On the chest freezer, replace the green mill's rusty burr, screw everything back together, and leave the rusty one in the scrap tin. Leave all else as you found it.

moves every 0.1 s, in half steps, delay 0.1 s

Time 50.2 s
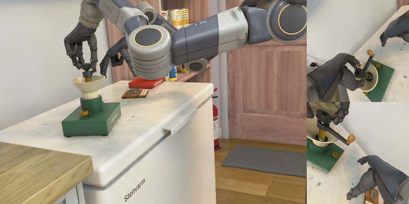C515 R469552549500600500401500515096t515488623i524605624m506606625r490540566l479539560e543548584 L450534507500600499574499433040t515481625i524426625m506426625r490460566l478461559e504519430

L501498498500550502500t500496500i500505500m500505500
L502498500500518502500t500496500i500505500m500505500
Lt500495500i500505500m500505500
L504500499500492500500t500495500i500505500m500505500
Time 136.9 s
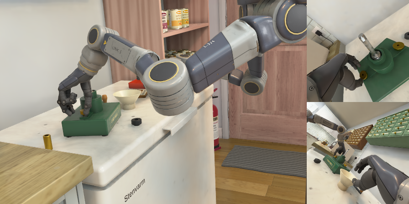C515 R490563564438557447456418463023t515528624i524566625m507566625r490540566l479539559e600575577 L445565488499600500597500475037t510479624i524427625m506427626r490460566l479461560e511536417

L482498535
L464498519t503498500
L462498497t501497499
L465498476t500495499
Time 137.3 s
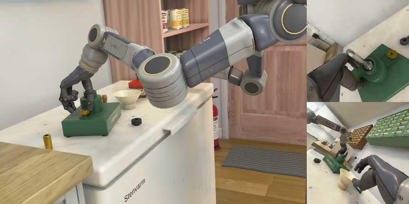C515 R490563564438557447456418463023t515528624i524566625m507566625r490540566l479539559e600575577 L441565496500600500597500475043t515485625i524427625m506427626r490460566l479461560e509533424

L482498459t497494499
L501500448e512504464
L524502457t494501500e515510461
L543502473t495505501e516516467
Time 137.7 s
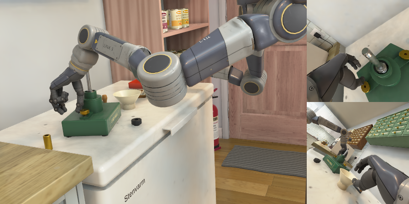C515 R489563564438557447456418463023t515528624i524566625m507566625r490540566l479539559e600575577 L437565489499600500597500475032t518474623i524427625m506427626r490460566l479461560e509533421

L551500499t498507501e512514481
L550498520t500507501
L533498518
L514500507t502501500
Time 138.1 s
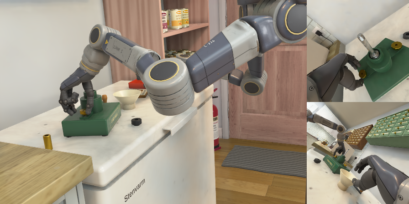C515 R490563564438557447456418463023t515528624i524566625m507566625r490540566l479539559e600575577 L446565488499600500597501475038t513479624i524427625m506427626r490460566l479461560e512536416

Lt502499500
hold
L500498500
L492498516
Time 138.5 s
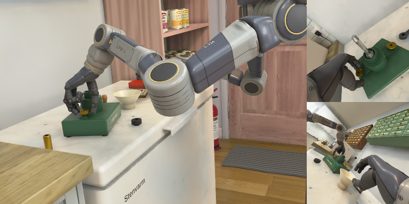C515 R489563564438557447456418463023t515528624i524566625m507566625r490540566l479539559e600575577 L448565489500600500597500475039t515480624i524427625m506427626r490460566l479461560e512536417

L480498536
L469498534
L462498520
L462498495
